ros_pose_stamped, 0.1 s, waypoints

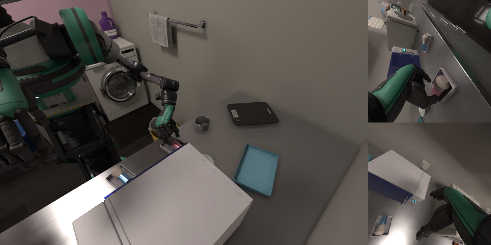R 472 48 337, 0 -1 -100, 100 0 0, 96, tips 15 -12 123, 21 106 124, 4 106 125, -13 107 122, -28 104 102. L 383 359 55, 52 16 -84, -30 95 0, 23, tips 15 -20 125, 15 -73 125, 6 -43 74, -10 -40 66, -22 -39 60. Camera 818 186 568, -65 35 -68, 52 85 -6
right_pose: {position: {x: 0.4717, y: 0.0485, z: 0.3369}, orientation: {x: 0.707, y: 0.707, z: -0.002, w: 0.002}}
right_gripper: {position: 0.0960}
right_thumb: {thumb_x: 0.0149, thumb_y: -0.0120, thumb_z: 0.1231}
right_index: {index_x: 0.0211, index_y: 0.1056, index_z: 0.1242}
right_middle: {middle_x: 0.0039, middle_y: 0.1063, middle_z: 0.1253}
right_ring: {ring_x: -0.0126, ring_y: 0.1067, ring_z: 0.1216}
right_little: {little_x: -0.0281, little_y: 0.1044, little_z: 0.1022}
left_pose: {position: {x: 0.3834, y: 0.3594, z: 0.0554}, orientation: {x: -0.145, y: 0.948, z: 0.043, w: 0.281}}
left_gripper: {position: 0.0231}
left_thumb: {thumb_x: 0.0152, thumb_y: -0.0202, thumb_z: 0.1247}
left_index: {index_x: 0.0152, index_y: -0.0731, index_z: 0.1253}
left_middle: {middle_x: 0.0061, middle_y: -0.0434, middle_z: 0.0743}
left_ring: {ring_x: -0.0099, ring_y: -0.0403, ring_z: 0.0662}
left_little: {little_x: -0.0216, little_y: -0.0390, little_z: 0.0597}

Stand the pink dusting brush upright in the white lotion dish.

right_pose: {position: {x: 0.4719, y: 0.0482, z: 0.3373}, orientation: {x: 0.708, y: 0.707, z: 0.000, w: 0.000}}
left_pose: {position: {x: 0.3830, y: 0.3584, z: 0.0297}, orientation: {x: -0.151, y: 0.947, z: 0.042, w: 0.279}}
left_gripper: {position: 0.0229}
left_thumb: {thumb_x: 0.0152, thumb_y: -0.0201, thumb_z: 0.1247}
left_index: {index_x: 0.0155, index_y: -0.0730, index_z: 0.1255}
left_middle: {middle_x: 0.0061, middle_y: -0.0435, middle_z: 0.0749}
left_ring: {ring_x: -0.0097, ring_y: -0.0404, ring_z: 0.0666}
left_little: {little_x: -0.0205, little_y: -0.0390, little_z: 0.0597}
